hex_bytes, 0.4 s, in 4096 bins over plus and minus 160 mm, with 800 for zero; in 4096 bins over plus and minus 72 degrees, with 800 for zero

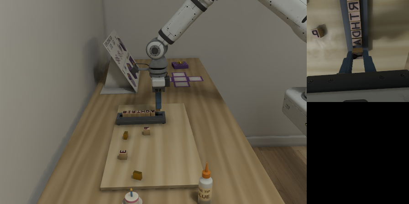R 9 455 1018, 1 100 0, -3 0 100, 23. Base. Camera 543, -1 40 92, 100 2 0

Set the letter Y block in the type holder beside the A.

80F80487F800800800E1A800800800
